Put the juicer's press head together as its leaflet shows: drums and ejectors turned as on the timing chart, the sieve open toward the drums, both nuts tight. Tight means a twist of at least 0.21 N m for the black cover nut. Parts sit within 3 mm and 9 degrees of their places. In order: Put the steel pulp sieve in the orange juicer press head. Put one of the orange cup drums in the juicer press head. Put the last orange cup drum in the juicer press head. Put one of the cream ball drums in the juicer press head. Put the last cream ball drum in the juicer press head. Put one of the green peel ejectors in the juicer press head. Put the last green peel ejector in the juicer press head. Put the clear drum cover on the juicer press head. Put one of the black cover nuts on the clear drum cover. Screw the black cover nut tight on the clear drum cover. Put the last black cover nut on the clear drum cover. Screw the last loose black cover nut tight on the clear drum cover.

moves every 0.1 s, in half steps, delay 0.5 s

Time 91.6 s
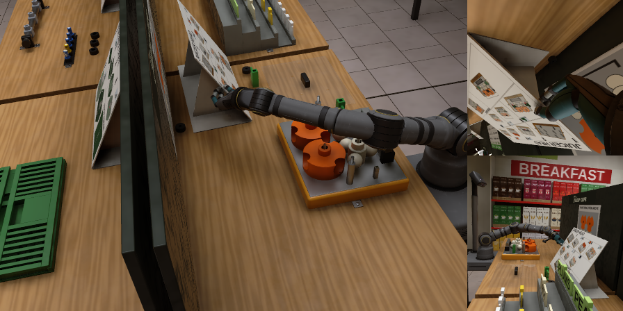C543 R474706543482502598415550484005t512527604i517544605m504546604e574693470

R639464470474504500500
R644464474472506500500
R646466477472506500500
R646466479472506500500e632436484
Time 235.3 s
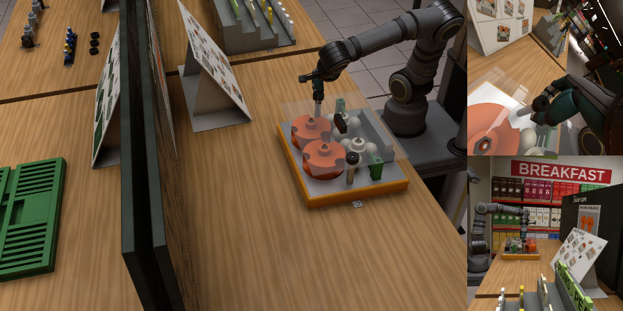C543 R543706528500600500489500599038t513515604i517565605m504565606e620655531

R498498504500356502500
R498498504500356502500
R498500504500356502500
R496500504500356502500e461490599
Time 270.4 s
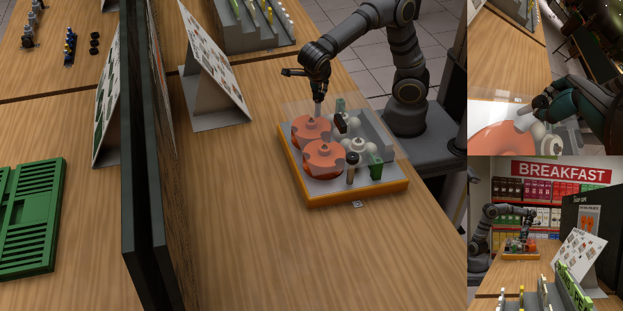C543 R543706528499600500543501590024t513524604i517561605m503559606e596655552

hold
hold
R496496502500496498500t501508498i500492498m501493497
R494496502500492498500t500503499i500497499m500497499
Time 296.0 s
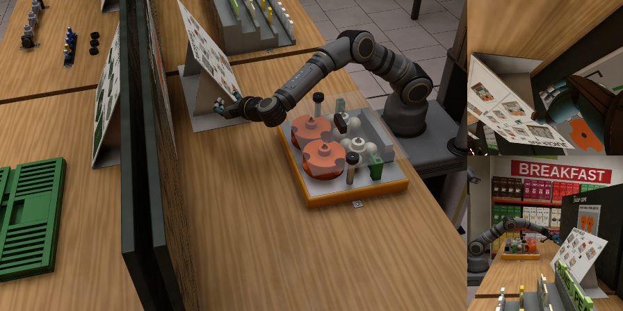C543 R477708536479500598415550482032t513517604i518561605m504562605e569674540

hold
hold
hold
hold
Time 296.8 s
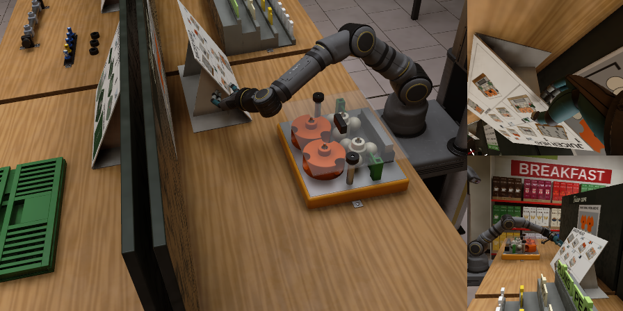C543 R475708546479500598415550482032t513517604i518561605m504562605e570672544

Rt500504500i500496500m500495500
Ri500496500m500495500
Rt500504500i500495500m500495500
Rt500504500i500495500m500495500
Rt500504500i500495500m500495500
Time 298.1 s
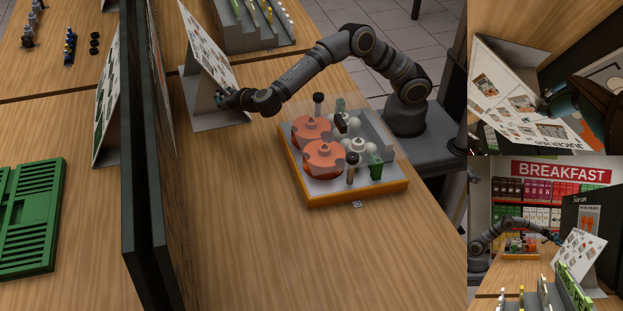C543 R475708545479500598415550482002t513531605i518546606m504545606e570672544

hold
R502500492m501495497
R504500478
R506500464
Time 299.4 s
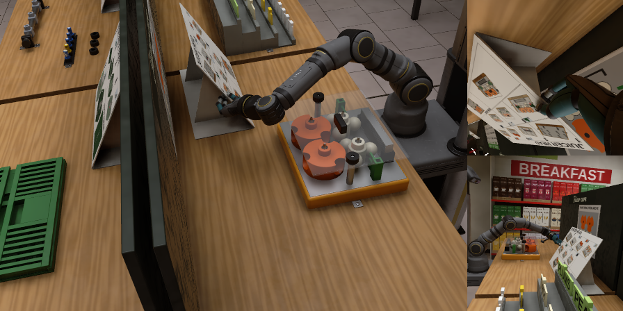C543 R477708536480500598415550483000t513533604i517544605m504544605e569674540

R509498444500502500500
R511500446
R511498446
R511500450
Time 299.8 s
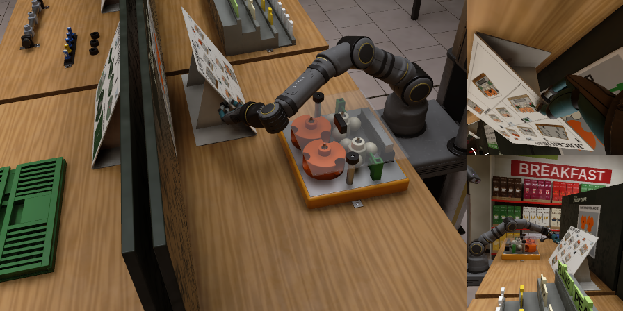C543 R479708528480500598415550483000t513533604i517544605m504544605e568677536

R507498460
R504498476
hold
hold
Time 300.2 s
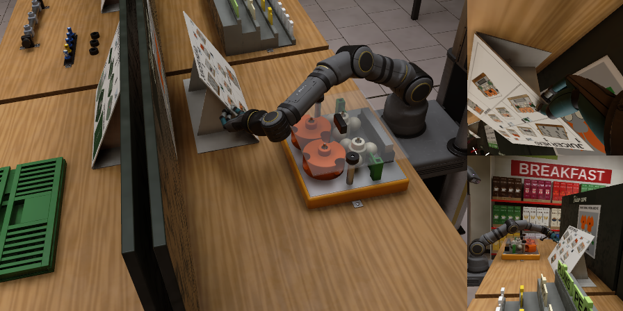C543 R480708519481500598415550483000t513533604i517544605m504544605e567681531

hold
hold
Rt501509497i500495498m500496498
R500500500t500503499i500498499m500499499
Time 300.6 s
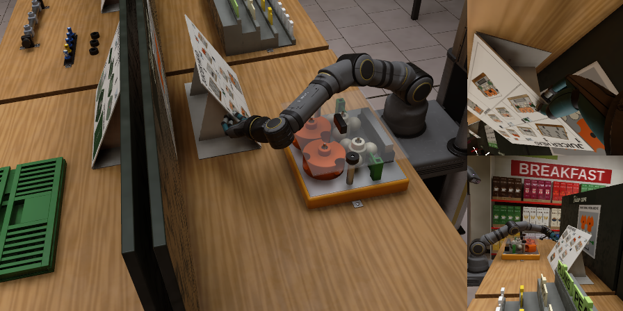C543 R481708513481500598415550484000t513533604i517544605m504544605e567685526

R500500498t500499500i500501500m500501500
Rt500499500i500501500m500501500
R500498498t500498500i500502500m500502500
R500498498t500498500i500502500m500503500
R502498498t500494500i500507500m500507500
R502500496t500489500i500512500m500512500
R500498484t500484500i500517500m500515500
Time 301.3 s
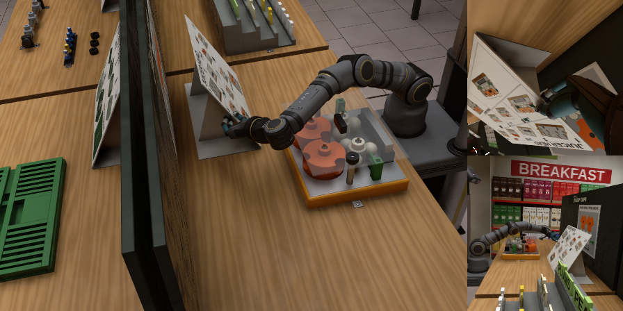C543 R482708512481500598415550484001t513532604i517545605m504545605e567685525

R500492468498498500500t500481500i500519500m499516500
R509476452496492498500t500480500i500519500m499518500
R521458446490484494500t500482500i500517500m499518500
R543430457482472486500t500489500m500513500
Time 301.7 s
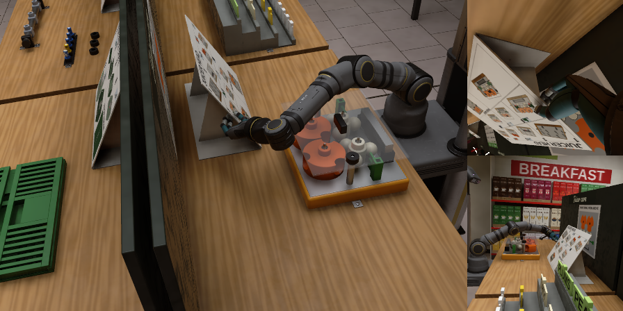C543 R482708512481500598415550484010t513528604i517550605m504550605e567685525

R562408475472464478500
R580390489468458474500e565374593
R588384497466454474500e577384597
R588386499466456474500e581404589
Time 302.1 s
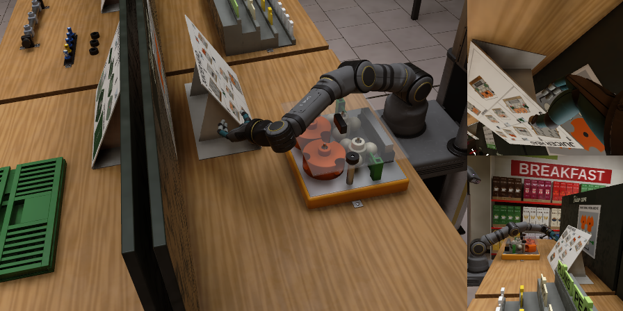C543 R482706507479501598415550481053t513506604i517572605m503571605e567688522

R582394499468458476500
R566412499474466480500
R548434499480474484500
R528460498488484490500
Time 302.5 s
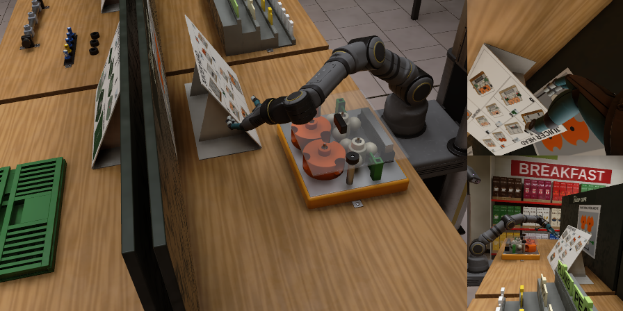C543 R489695502465515592425554463070t513498604i517580605m504581605e574674529

R514480500
hold
hold
R500498502
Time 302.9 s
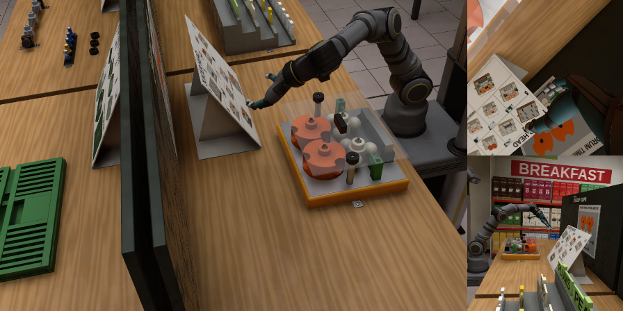C543 R502678501447537577445555437070t513498604i517580605m504581605e586661541

hold
hold
hold
hold
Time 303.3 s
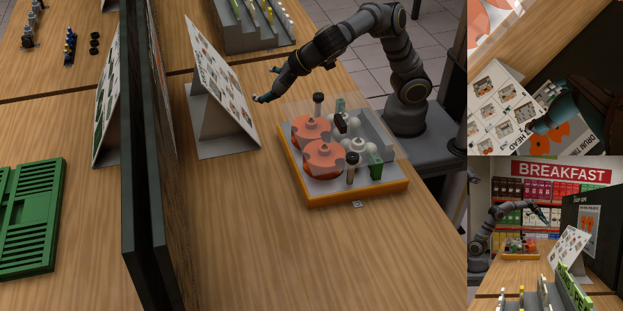C543 R505675501445541573451554432070t513498604i517580605m504581605e589659543

hold
hold
hold
hold
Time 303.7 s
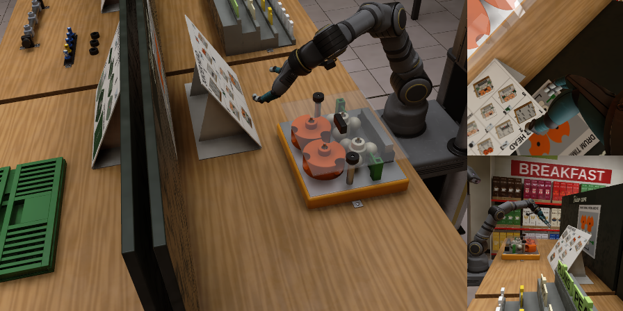C543 R505675501445541573450554432070t513498604i517580605m504581605e589659544

hold
hold
hold
hold
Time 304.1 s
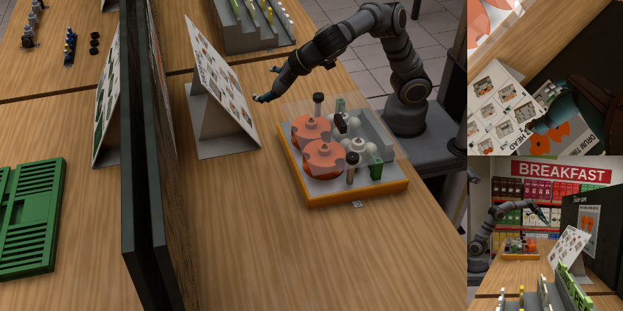C543 R505675501445541573450554432070t513498604i517580605m504581605e589659544

done
